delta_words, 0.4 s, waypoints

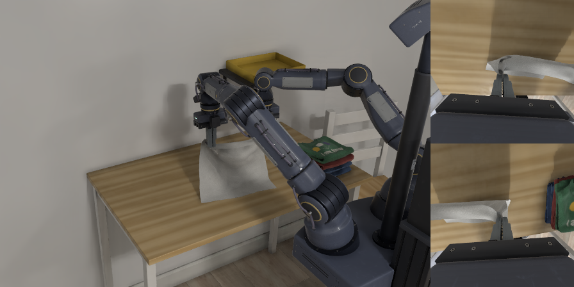R 189 810 1594, 3 100 -3, 91 -1 41, 2. L 1 799 1512, 5 100 -8, 89 0 45, 2. Base. Camera 985, 1 47 88, 100 -2 0

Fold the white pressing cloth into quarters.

R right 0 tipaway 0 close 2 L up 1 away 1 tipaway 0 close 2 B500500500
